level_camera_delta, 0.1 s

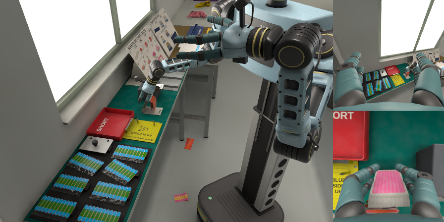R -154 807 1178, -39 92 9, 21 0 98, 31, tips 19 -26 130, 19 21 129, -19 41 131, -19 -42 131. L 66 225 588, -77 12 62, 62 -7 78, 112, tips 19 66 131, 19 -66 131, -19 -66 131, -19 66 131. Base. Camera 1675, -2 60 80, 100 3 0

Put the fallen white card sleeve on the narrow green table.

R503504500503500517499t500500500i500499499m500482498r500518498 L500500500500500500500 B500500500
